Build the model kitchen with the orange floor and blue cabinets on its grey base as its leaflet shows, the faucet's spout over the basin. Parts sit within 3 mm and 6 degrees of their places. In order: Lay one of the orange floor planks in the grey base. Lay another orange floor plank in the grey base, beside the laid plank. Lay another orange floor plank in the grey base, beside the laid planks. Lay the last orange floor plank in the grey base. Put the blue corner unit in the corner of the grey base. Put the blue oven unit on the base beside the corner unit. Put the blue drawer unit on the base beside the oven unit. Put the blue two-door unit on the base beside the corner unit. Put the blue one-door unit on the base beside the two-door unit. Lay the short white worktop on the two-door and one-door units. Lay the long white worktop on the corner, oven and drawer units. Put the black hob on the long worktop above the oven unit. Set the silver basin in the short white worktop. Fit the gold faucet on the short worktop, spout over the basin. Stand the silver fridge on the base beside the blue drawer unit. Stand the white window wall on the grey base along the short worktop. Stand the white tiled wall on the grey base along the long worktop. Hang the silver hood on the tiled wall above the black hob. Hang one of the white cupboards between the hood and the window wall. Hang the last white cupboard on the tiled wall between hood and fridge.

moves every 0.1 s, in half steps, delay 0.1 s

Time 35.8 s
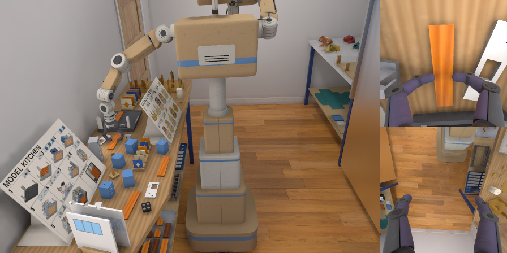C529 R564632769500600500400500506126t500426646i500574647e608555740 L368731647500600500401500512031t500524630i500476630e394619672

Li500509497
hold
Lt500493497i500511496
L503496497
L503486497t500492496i500512495
L502474501
L496460517
L494448539
L489440568
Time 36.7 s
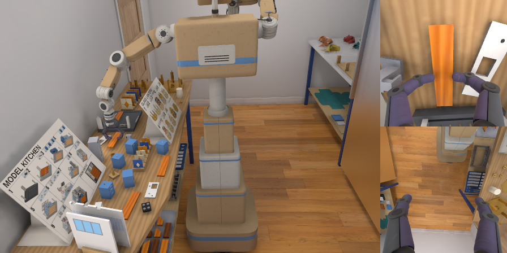C529 R564632769500600500400500506126t500426646i500574647e608555740 L368727648500600500401500512031t500524630i500476630e391614675

L487440592
L485450608
L488464616
L496482620501500498500
L503496623
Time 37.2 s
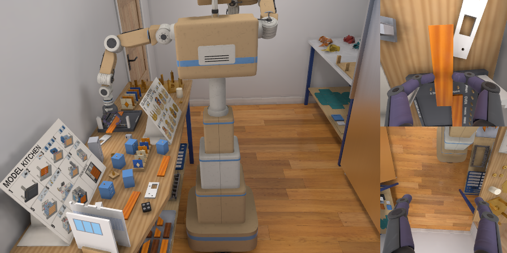C529 R564632769500600500400500506126t500426646i500574647e608555740 L364714672500600500401500512031t500523630i500476630e385593685

L513508621500498500500
L518514617500494500500
L523520611
L526524605500496500500
L520524578
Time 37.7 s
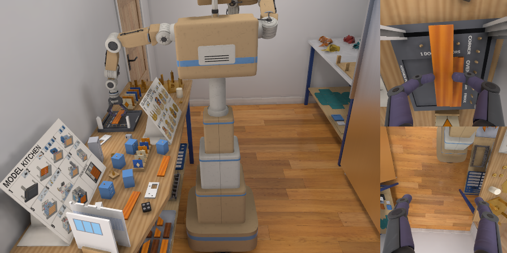C529 R564632769500600500400500506126t500426646i500574647e608555739 L367717704500600501400500509031t500523630i500476630e386594690

L514520547
L508510522
hold
hold
hold
